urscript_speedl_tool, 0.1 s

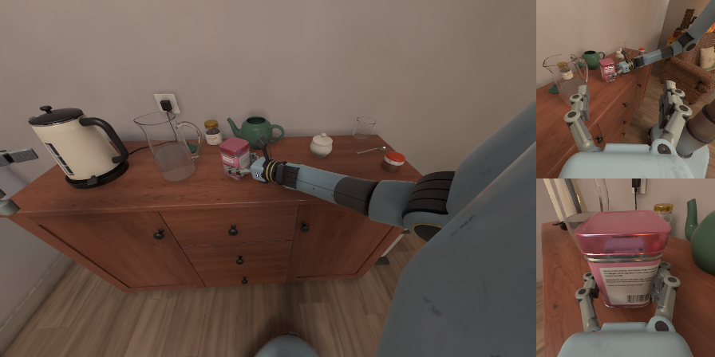R -116 369 511, -83 18 52, 54 2 84, 72. L -374 173 213, 83 14 53, 54 0 -84, 104. Camera 1221, 0 66 76, 100 0 0

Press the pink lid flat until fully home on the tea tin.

speedl(in_tool([-0.027, 0.002, 0.006, 0.00, 0.00, 0.00]), a=5) # right
rq_move(102) # right
speedl(in_tool([0.000, 0.000, 0.000, 0.00, 0.00, 0.00]), a=5) # left
rq_move(0) # left
